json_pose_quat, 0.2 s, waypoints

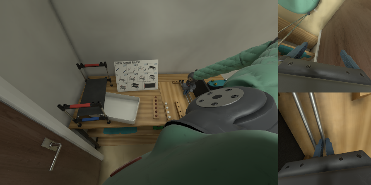R 364 -824 836, 0 0 -100, 58 81 0, 11. L 155 298 697, 49 -6 -87, 21 98 5, 110. Base. Head -38 50. Camera 112 -53 1651, 51 -40 -77, -62 -79 0
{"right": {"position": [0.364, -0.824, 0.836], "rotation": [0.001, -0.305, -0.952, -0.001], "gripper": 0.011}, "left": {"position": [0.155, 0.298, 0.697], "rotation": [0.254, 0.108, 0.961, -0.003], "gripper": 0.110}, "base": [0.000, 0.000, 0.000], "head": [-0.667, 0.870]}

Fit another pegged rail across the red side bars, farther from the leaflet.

{"right": {"position": [0.364, -0.823, 0.851], "rotation": [0.000, -0.305, -0.952, -0.001], "gripper": 0.000}, "head": [-0.664, 0.869]}
